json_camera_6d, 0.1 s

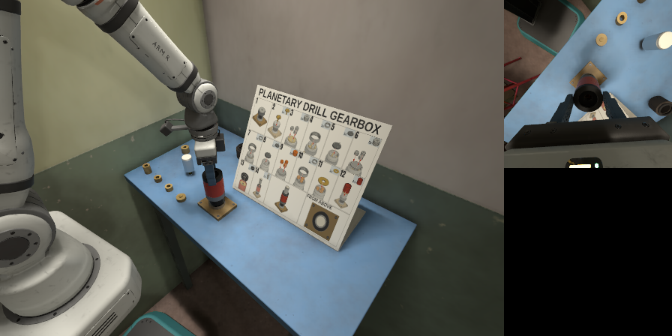R -108 14 723, 4 78 63, -12 -62 77, 55. Base. Camera 593, -3 -78 -63
{"arm": {"position": [-0.108, 0.014, 0.723], "rotation": [-0.992, 0.108, -0.064, -0.118, -0.622, 0.774], "gripper": 0.055}, "base": [0.000, 0.000, 0.000]}

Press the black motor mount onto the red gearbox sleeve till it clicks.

{"arm": {"position": [-0.109, 0.014, 0.722], "rotation": [-0.992, 0.108, -0.065, -0.118, -0.621, 0.775], "gripper": 0.064}, "base": [0.000, 0.000, 0.000]}
